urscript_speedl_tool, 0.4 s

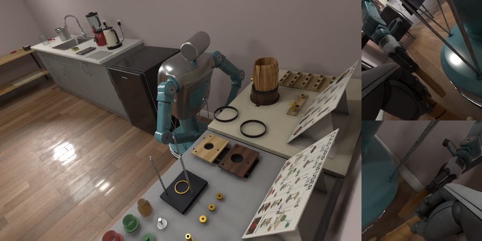R -14 1217 1243, 17 98 1, 70 -13 70, 3, tips 16 37 124, 24 55 126, 6 55 125. L 91 1217 1344, -3 98 -17, 71 14 69, 3, tips 15 -38 124, 23 -55 125, 6 -55 125. Base. Camera 1575, -13 60 79, 98 21 0

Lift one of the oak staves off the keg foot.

speedl(in_tool([0.002, -0.007, 0.045, 0.00, 0.00, 0.00]), a=5) # right
rq_move(255) # right
set_thumb([-0.003, 0.000, 0.000]) # right
set_index([0.000, 0.000, 0.000]) # right
set_middle([0.000, 0.000, 0.000]) # right
speedl(in_tool([0.000, 0.007, 0.043, -0.01, -0.02, 0.00]), a=5) # left
rq_move(255) # left
set_thumb([0.000, 0.000, 0.000]) # left
set_index([0.000, 0.000, 0.000]) # left
set_middle([0.000, 0.000, 0.000]) # left
set_base([0.000, 0.000, 0.000])
